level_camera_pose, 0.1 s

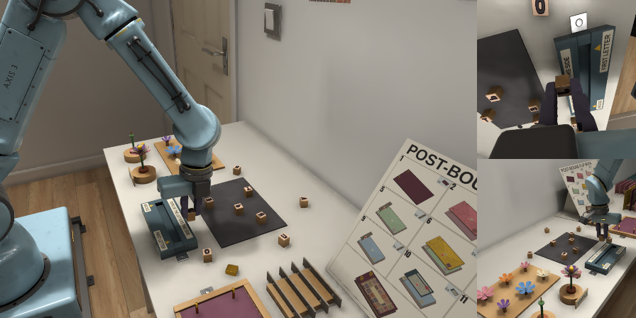R -100 477 616, -10 99 -4, -89 -11 -44, 17. Camera 549, 0 49 87, 100 1 0
R475619404490599496411489456017

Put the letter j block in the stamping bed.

R469621397488599495411488457011
